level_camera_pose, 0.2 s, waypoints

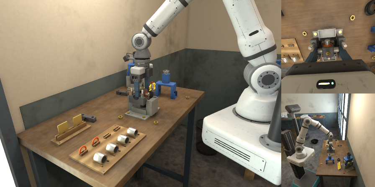R 2 306 822, 0 100 -1, 54 1 84, 70. Base. Camera 407, -1 36 93, 100 2 0
R501577456500600499554501584070 B500500500

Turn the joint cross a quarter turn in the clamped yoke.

R501575456500600499554501584060
